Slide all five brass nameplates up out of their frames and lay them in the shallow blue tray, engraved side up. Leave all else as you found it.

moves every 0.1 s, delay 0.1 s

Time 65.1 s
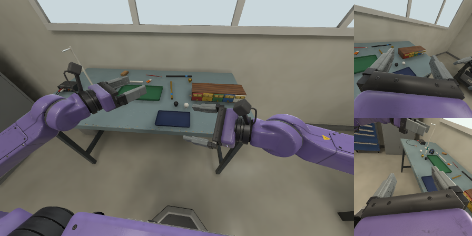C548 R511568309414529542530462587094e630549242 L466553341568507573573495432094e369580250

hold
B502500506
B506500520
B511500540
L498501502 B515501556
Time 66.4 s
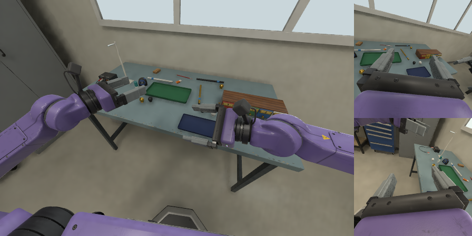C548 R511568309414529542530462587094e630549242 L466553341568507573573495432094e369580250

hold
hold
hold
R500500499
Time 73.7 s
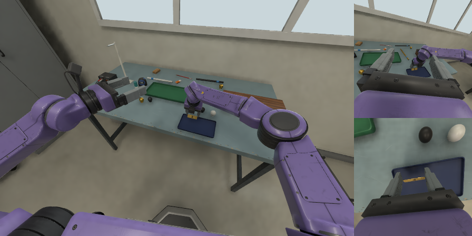C548 R526630378509596527595500467059e571563297 L466554341568507573573495432094e369580249

hold
R500500500
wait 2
R500510496495500502500
R500519492490500503500
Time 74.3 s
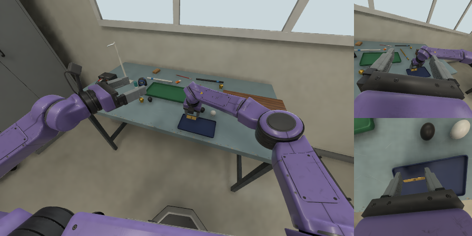C548 R526630378509596526595500467059e570564297 L466554341568507573573495432094e369580249

R500523494487500504500
R501520499488500504500
R501514502491500503500
R501509502494500502510
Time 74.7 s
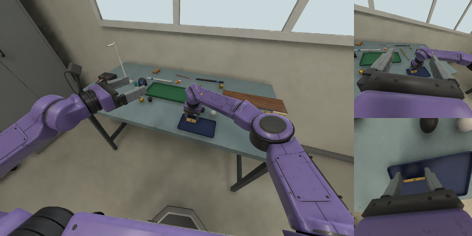C548 R526637376505599514595500467059e565569298 L466554341568507573573495432094e369580249

R501506501497500501506
hold
hold
hold
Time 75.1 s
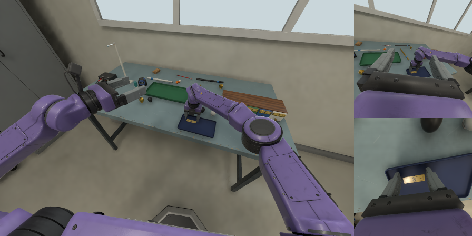C548 R526639377503599510595500467065e563571298 L466554341568507573573495432094e369580249

hold
R503494501502500499500
R509488502504500498500
R521480503508500497500
R535475504511500496500
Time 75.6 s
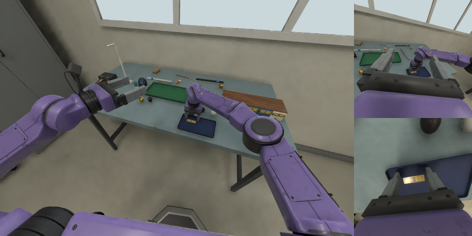C548 R527637377505599512595500467065e567568298 L466554341568507573573495432094e369580249

R550472505515500495500
R561472507517500495500
R568473508519500494500
R571475508519500494500
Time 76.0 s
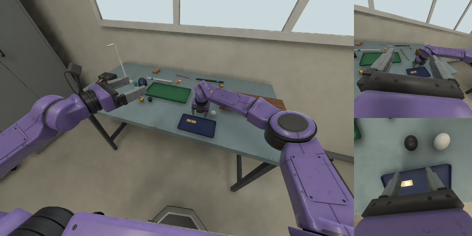C548 R542629379510596528595500467065e585561294 L466554341568507573573495432094e369580249

R572478509519500493500
R572480509519500493500
R573482510519500493500
R573483510520500493500
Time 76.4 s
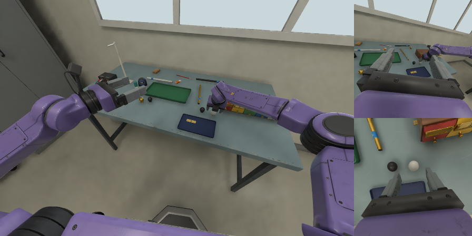C548 R564622382516587547595500467065e601557286 L466554341568507573573495432094e369580249

R574486511520500493500
R573488512520500493500
R567492512518500494500
R559496512516500495500
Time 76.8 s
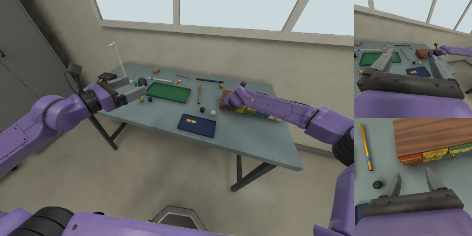C548 R587617386522573564595500467065e613558277 L466554341568507573573495432094e369580249

R544500511512499496500
R532503510509500496500
R518504508506500497500
R510504505
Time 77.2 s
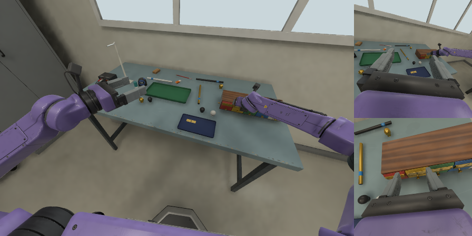C548 R601617389525563573595500468065e617561273 L466554341568507573573495432094e369580249

hold
R502501501501500500500
hold
hold
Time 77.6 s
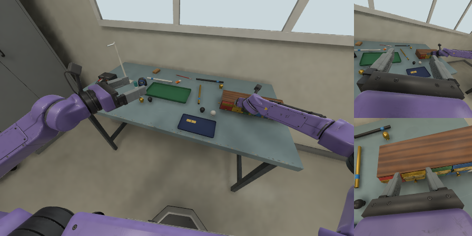C548 R603618390526561575595500468065e617562273 L466554341568507573573495432094e369580249

hold
R501506505
R502511510
R502513511
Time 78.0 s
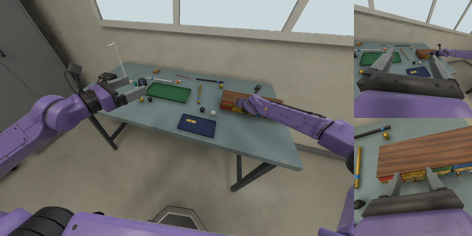C548 R603619391526561575595500468065e617563274 L466554341568507573573495432094e369580250

R502511508
hold
R500503501
hold
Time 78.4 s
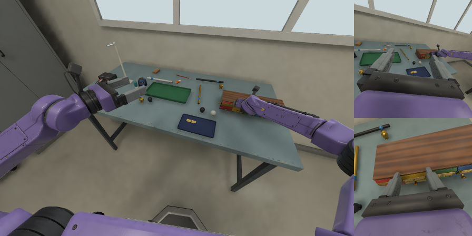C548 R604621393526561575595500468065e615564276 L466554341568507573573495432094e369580250

R500502500500500500487
hold
hold
hold
hold
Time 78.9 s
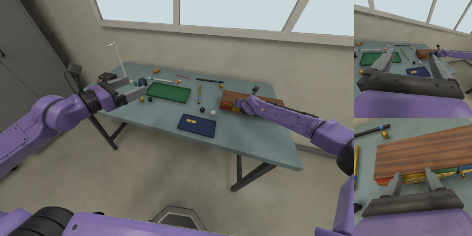C548 R604621393526561575595500468062e615564276 L466554341568507573573495432094e369580250

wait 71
R502502500499500500510
R502502500499500500503
hold
R501500500
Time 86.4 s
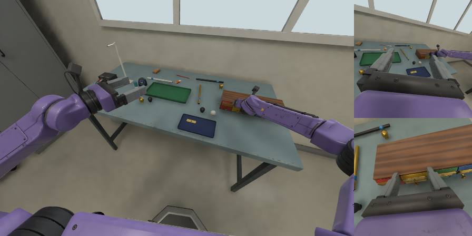C548 R604621393526561575595500468065e615564276 L466554341568507573573495432094e369580250

R500499500
hold
hold
hold
R500499500500500500487
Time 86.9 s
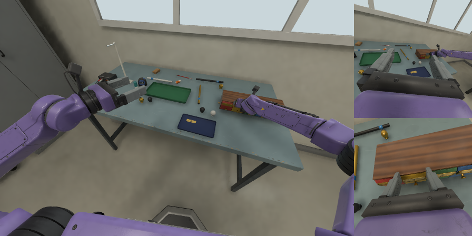C548 R604621393526562575595499468065e615564276 L466554341568507573573495432094e369580249

hold
hold
R500500500
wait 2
R500498500
R500495500
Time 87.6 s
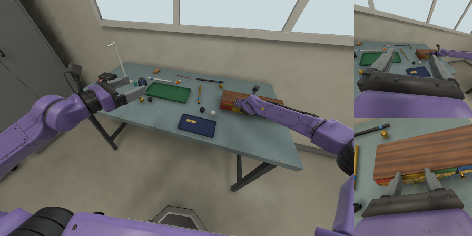C548 R604621393526562574595499468059e615564276 L466554341568507573573495432094e369580249

R500491500
R500488500
R500486500
R498485499
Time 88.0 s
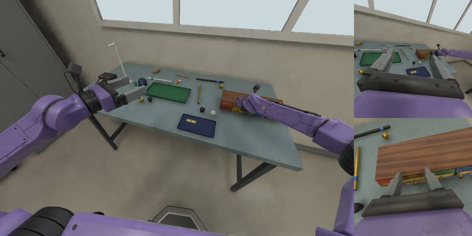C548 R604618393526562574595499468059e615562275 L466554341568507573573495432094e369580249

R490488494498500501500
R479492488495500502500
R463498483492500503500
R449502480489500504500e490492508
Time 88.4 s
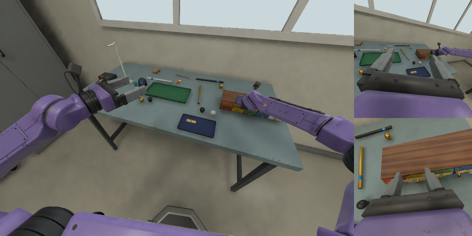C548 R599615391525565572595500468059e615560275 L466554341568507573573495432094e369580249

R438506478487500505500
R431508478485500505500
R428509478485500505500
R427511478484500505500
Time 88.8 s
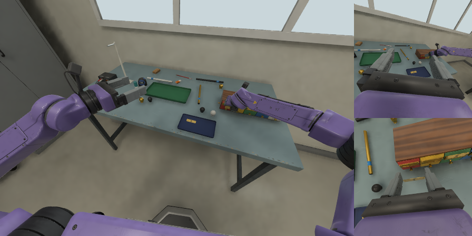C548 R579617384521575562595500468059e609557280 L466554341568507573573495432094e369580249

R426512478484500505500
R426513479484500505500
R426514480485500505500
R427515480485500505500
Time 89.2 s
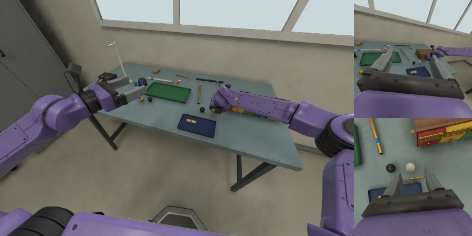C548 R556621378517586549595500468059e598555287 L466554341568507573573495432094e369580249

R427515480485500506500
R428516480485500506500
R435517482486500505500
R445517485488500504500
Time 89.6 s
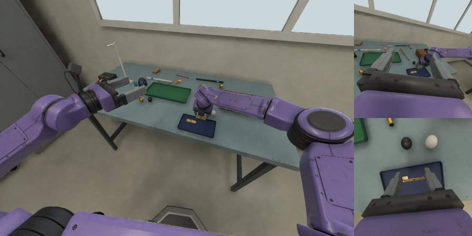C548 R534626372512593534595500468059e584557294 L466554341568507573573495432094e369580249

R461515489491500503500
R474512493
R487508496497500502500
hold
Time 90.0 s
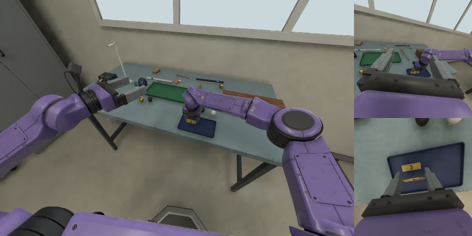C548 R523630369510596527595500467059e576560296 L466554341568507573573495432094e369580249

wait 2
R500500500
hold
R500505501497500501500
R500515502492500502500
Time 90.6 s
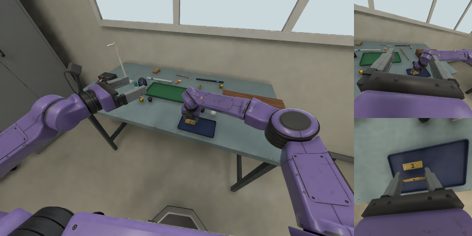C548 R523631369509596526595500467059e576561296 L466554341568507573573495432094e369580249

R501521503488500504500
R501521505488500504500
R502516505490500503500
R502511505494500502500
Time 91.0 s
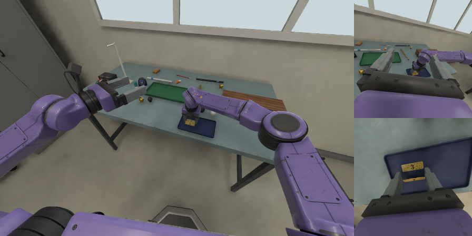C548 R523636370505599515595500467059e571566298 L466554341568507573573495432094e369580249

R501508502496500501510
R501505501498500501505
R500503501
hold
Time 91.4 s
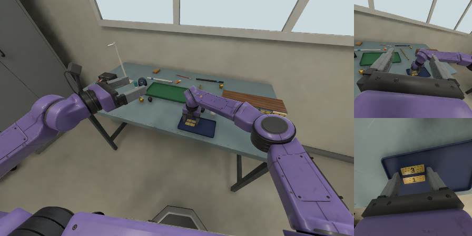C548 R523639371504599510595500467064e569568298 L466554341568507573573495432094e369580249

hold
hold
hold
R504495500501500499500
R509489501503500499500
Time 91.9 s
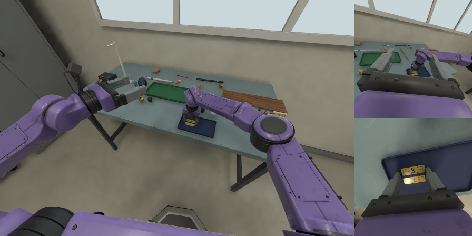C548 R523639371504599510595500467064e569568298 L466554341568507573573495432094e369580249

R522483502506500498500
R535479503509499497500
R550478505512500496500
R560478506513500495500
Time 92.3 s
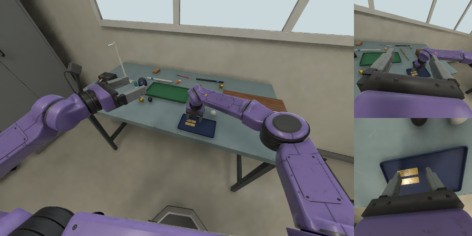C548 R532633372506598518595500468064e579563296 L466554341568507573573495432094e369580249

R566479507514500495500
R568480507515500495500
R570482507515500495500
R570484507515500495500
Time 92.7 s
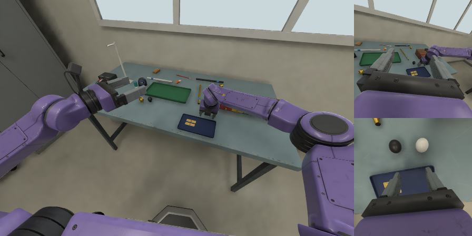C548 R553627374512593534595500468064e595558289 L466554341568507573573495432094e369580249

R571485507515500495500
R570486508515500495500
R571487508515500495500
R571488509515500494500
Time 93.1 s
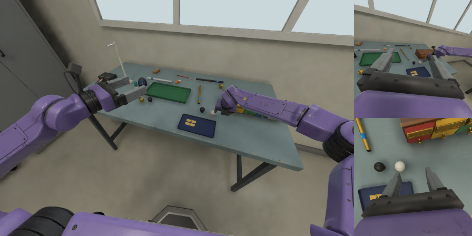C548 R575622376516586548595500468064e609557280 L466554341568507573573495432094e369580249

R571489509516500494500
R571489509516500494500
R571490509516500495500
R570492510515500495500
